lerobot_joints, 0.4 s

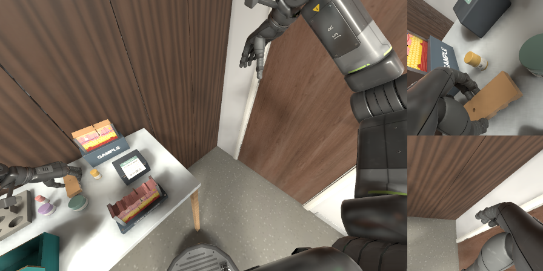R joints 108 49 -65 86 -104 98 -147, 524 -293 1283, 0 0 -100, 100 0 0, 96, tips 15 -12 123, 21 106 124, 4 106 125, -13 107 122, -28 104 102. L joints 83 66 -109 63 141 -46 -92, 511 482 872, 18 10 -98, -51 86 0, 38, tips 15 -22 124, 23 -75 125, 6 -75 125, -10 -40 61, -21 -40 55. Torso joints 336. Base. Camera 81 -18 1433, 71 -18 -68, -24 -97 0
{"right_j1.pos": 107.6, "right_j2.pos": 48.9, "right_j3.pos": -65.3, "right_j4.pos": 86.0, "right_j5.pos": -103.9, "right_j6.pos": 98.0, "right_j7.pos": -146.7, "right_grip.pos": 100, "right_thumb_x.pos": 14.9, "right_thumb_y.pos": -12.0, "right_thumb_z.pos": 123.1, "right_index_x.pos": 21.1, "right_index_y.pos": 105.6, "right_index_z.pos": 124.2, "right_middle_x.pos": 3.9, "right_middle_y.pos": 106.3, "right_middle_z.pos": 125.3, "right_ring_x.pos": -12.5, "right_ring_y.pos": 106.7, "right_ring_z.pos": 121.6, "right_little_x.pos": -28.1, "right_little_y.pos": 104.4, "right_little_z.pos": 102.2, "left_j1.pos": 83.2, "left_j2.pos": 66.4, "left_j3.pos": -109.1, "left_j4.pos": 63.2, "left_j5.pos": 140.7, "left_j6.pos": -45.7, "left_j7.pos": -92.4, "left_grip.pos": 39, "left_thumb_x.pos": 15.3, "left_thumb_y.pos": -21.7, "left_thumb_z.pos": 124.0, "left_index_x.pos": 23.4, "left_index_y.pos": -74.5, "left_index_z.pos": 125.2, "left_middle_x.pos": 6.2, "left_middle_y.pos": -74.5, "left_middle_z.pos": 124.8, "left_ring_x.pos": -9.7, "left_ring_y.pos": -39.9, "left_ring_z.pos": 61.1, "left_little_x.pos": -20.7, "left_little_y.pos": -39.7, "left_little_z.pos": 54.9, "t1.pos": 336.1, "forward.pos": 0.0, "left.pos": 0.0, "turn_left.pos": 0.0}

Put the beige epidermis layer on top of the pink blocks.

{"right_j1.pos": 107.5, "right_j2.pos": 48.9, "right_j3.pos": -65.3, "right_j4.pos": 86.1, "right_j5.pos": -103.9, "right_j6.pos": 97.9, "right_j7.pos": -146.7, "right_grip.pos": 100, "right_thumb_x.pos": 14.9, "right_thumb_y.pos": -12.0, "right_thumb_z.pos": 123.1, "right_index_x.pos": 21.1, "right_index_y.pos": 105.6, "right_index_z.pos": 124.3, "right_middle_x.pos": 3.9, "right_middle_y.pos": 106.3, "right_middle_z.pos": 125.3, "right_ring_x.pos": -12.6, "right_ring_y.pos": 106.7, "right_ring_z.pos": 121.6, "right_little_x.pos": -28.2, "right_little_y.pos": 104.3, "right_little_z.pos": 102.2, "left_j1.pos": 94.5, "left_j2.pos": 71.4, "left_j3.pos": -111.3, "left_j4.pos": 77.6, "left_j5.pos": 133.4, "left_j6.pos": -54.3, "left_j7.pos": -90.7, "left_grip.pos": 24, "left_thumb_x.pos": 17.3, "left_thumb_y.pos": -46.0, "left_thumb_z.pos": 117.1, "left_index_x.pos": 22.4, "left_index_y.pos": -60.8, "left_index_z.pos": 122.7, "left_middle_x.pos": 6.2, "left_middle_y.pos": -62.0, "left_middle_z.pos": 121.3, "left_ring_x.pos": -9.7, "left_ring_y.pos": -40.4, "left_ring_z.pos": 57.8, "left_little_x.pos": -20.7, "left_little_y.pos": -39.9, "left_little_z.pos": 52.3, "t1.pos": 336.8, "forward.pos": 0.0, "left.pos": 0.0, "turn_left.pos": 0.0}
